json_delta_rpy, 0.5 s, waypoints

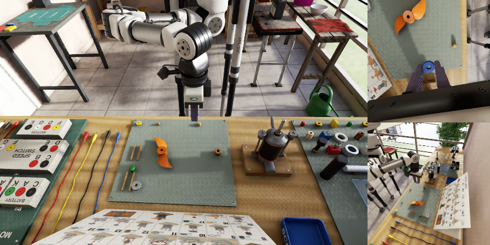R 659 -48 168, 0 0 -100, -100 -1 0, 25. Base. Camera 1071 -28 582, -67 -9 -74, -7 100 -6

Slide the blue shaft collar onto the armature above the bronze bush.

{"arm": {"position": {"x": 45.3, "y": 181.4, "z": 79.3}, "rotation": {"roll": 0.2, "pitch": -0.1, "yaw": 0.0}, "grip": 0.18}}
